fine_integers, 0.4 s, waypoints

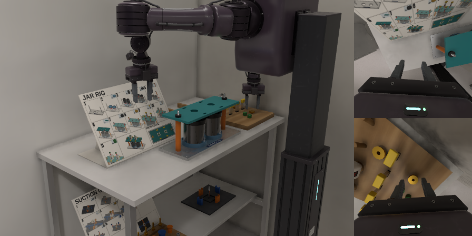R 382 -489 36, 0 0 -100, -77 -64 0, 46. L 424 267 244, 0 0 -100, -34 -94 0, 46. Base. Camera -578 1242 653, 61 -72 -33, -76 -65 0
38216,-48921,3648,28429,-13314,-39,4572,42363,26702,24389,30900,-5436,79,4611,0,0,0

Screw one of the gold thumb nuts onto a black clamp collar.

38282,-48887,1431,28494,-13356,-15,4572,42391,26683,24377,30903,-5435,72,4611,4,-2,2
